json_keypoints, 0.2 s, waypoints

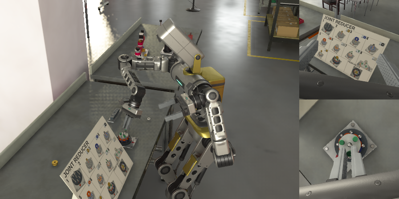R 418 3 914, 41 20 -89, 44 -90 0, 9. L 341 358 1211, 95 -11 -29, -14 -98 -10, 110. Base. Camera 791 1441 1951, -29 -82 -50, -95 32 2
{"right": {"points": [368.5, -21.1, 1021.2, 411.0, 16.2, 914.4, 424.0, -10.1, 914.4]}, "left": {"points": [227.3, 370.8, 1245.5, 332.2, 294.0, 1203.8, 350.7, 422.0, 1217.3]}, "base": [0.0, 0.0, 0.000]}

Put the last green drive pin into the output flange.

{"right": {"points": [368.5, -21.2, 1019.7, 411.5, 15.3, 912.9, 423.5, -9.1, 912.9]}, "left": {"points": [227.3, 370.8, 1245.3, 332.1, 294.0, 1203.7, 350.6, 422.0, 1217.2]}, "base": [-0.1, 0.0, 0.000]}
